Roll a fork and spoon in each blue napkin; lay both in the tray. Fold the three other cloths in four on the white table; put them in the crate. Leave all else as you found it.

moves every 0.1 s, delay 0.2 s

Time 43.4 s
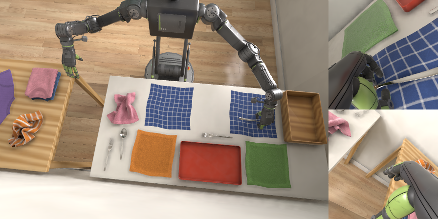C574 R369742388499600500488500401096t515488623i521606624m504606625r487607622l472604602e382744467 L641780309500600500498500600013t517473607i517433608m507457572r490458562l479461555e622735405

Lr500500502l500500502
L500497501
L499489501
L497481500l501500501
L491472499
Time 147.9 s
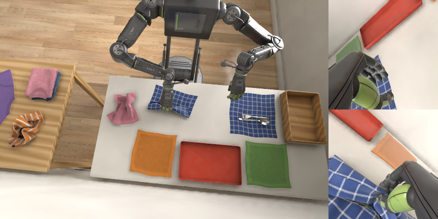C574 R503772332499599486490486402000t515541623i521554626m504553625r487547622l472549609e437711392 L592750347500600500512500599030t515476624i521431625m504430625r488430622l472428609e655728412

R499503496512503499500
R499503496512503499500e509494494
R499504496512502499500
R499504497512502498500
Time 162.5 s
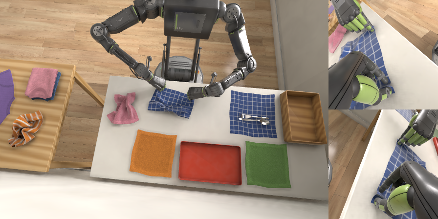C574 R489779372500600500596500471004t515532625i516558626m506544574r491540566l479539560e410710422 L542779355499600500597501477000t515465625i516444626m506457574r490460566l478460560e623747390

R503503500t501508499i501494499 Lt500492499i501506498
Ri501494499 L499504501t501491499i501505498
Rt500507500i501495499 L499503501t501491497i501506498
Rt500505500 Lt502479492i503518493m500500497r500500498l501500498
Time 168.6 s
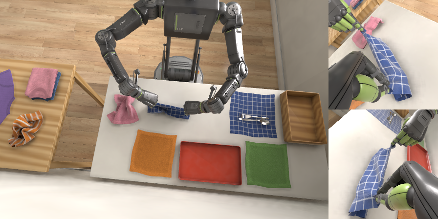C574 R477750334500600500597499476000t514539625i517551626m506545563r490543555l478541551e421703404 L532755324500600500597500476000t511460625i517449626m506455563r490457556l478458551e599728371

R499499496e504501497 L500500498
Re502501498
hold
L501499501
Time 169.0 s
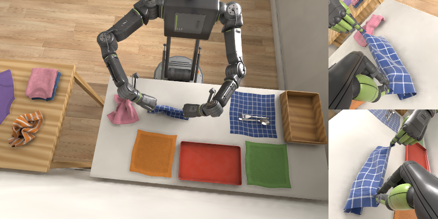C574 R476751330500600499597499476000t514539625i517551626m506545563r490543555l478541551e423703402 L530756320500600500597500476000t511460625i517449626m506455563r490457556l478458551e596726370

hold
hold
hold
hold
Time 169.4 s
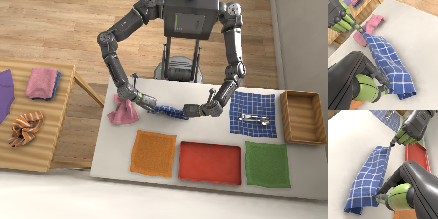C574 R476751330500600499597500476000t514539625i517551626m506545563r490543555l478541551e423702402 L530756320500600500597500476000t511460625i517449626m506455563r490457556l478458551e596726370

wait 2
L501499501
R500501499 L501500499
R500503496 L500502496
R500506492 L499504494
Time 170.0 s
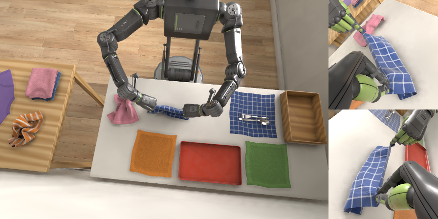C574 R476751330500600499597500476000t514539625i517551626m506545563r490543555l478541551e423702402 L530756320500600500597500476000t511460625i517449626m506455563r490457556l478458551e596726370

R499507490 L499506492
R499508490 L499506491
R499509490 L499506492
R499509489 L499507492
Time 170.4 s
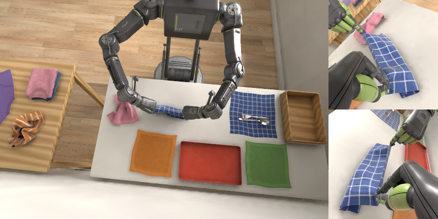C574 R475753327500600499597500476000t514539625i517551626m506545563r490543555l478541551e426704400 L530758317500600500597500476000t511460625i517449626m506455563r490457556l478458551e593725369

R499509489 L499507492499500499500
R499509490 L499507492
R499509491500500501500 L499507492
R499510491 L499508493
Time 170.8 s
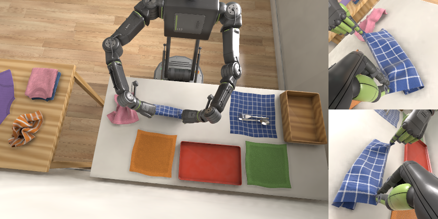C574 R474758321500600500597499476000t514539625i517551626m506545563r490543555l478541551e430707396 L529761313500600500597500476000t511460625i517449626m506455563r490457556l478458551e588723368

R499511491 L499508493
R500511492 L500508494
R500511493 L499508495
R500512494 L499507496e470478499
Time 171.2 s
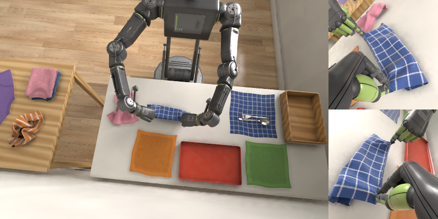C574 R474763317500600500597500476000t514539625i517551626m506545563r490543555l478541551e435709392 L528765309501600500597499476000t511460625i517449626m506455563r490457556l478458551e582720368

R499512495 L500506499e468476501
R499506497 L501502502e479484502
hold
hold
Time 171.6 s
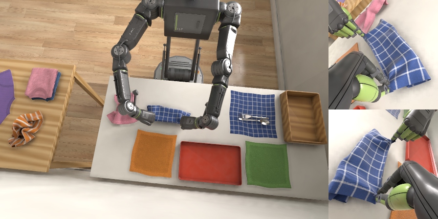C574 R473768314500600500597500476000t514539625i517551626m506545563r490543555l478541551e440712390 L527769306500600499597500476000t511460625i517449626m506455563r490457556l478458551e571712368

hold
R501499502 L502499504
hold
R501500502 L501499503e508508499
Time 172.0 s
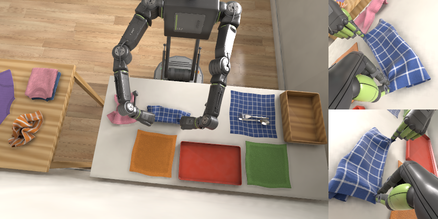C574 R473769313500600500597500476000t514539625i517551626m506545563r490543555l478541551e441712389 L527769306501600499597499476000t511460625i517449626m506455563r490457556l478458551e569711368

R501501501499500500500 L501501503499500500500e522520500
R501504501497500500500 L503504504497499500500e528527499
R501506501496501500500 L503507505496500501500e526524502
R501507501495501500500 L502506504495500502500
